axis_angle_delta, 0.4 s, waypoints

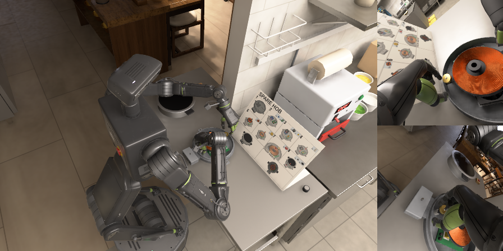R 321 -56 56, 1 0 -100, 1 100 0, 20, tips 15 21 124, 15 70 125, 6 43 74, -10 40 66, -22 39 60. L 516 -27 60, 0 0 -100, -17 99 0, 22, tips 15 -21 124, 15 -72 126, 7 -44 74, -10 -41 66, -21 -39 59. Base. Camera -174 -710 1205, 35 54 -76, 85 -52 2

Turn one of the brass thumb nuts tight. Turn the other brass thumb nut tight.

right position: 1.5 -0.4 0.1; rotation: 0.03 0.84 0.54 0.1; gripper: 2.1; thumb: 0.0 -0.1 0.0; index: 0.0 0.2 0.0; middle: 0.0 0.0 0.0; ring: 0.0 0.0 -0.1; little: 0.0 0.0 0.0
left position: -1.7 0.2 0.0; rotation: -0.17 -0.95 0.25 0.2; gripper: 2.2; thumb: 0.0 0.1 0.0; index: 0.0 0.1 0.0; middle: 0.0 0.0 0.0; ring: 0.0 0.0 0.0; little: 0.0 0.0 0.0
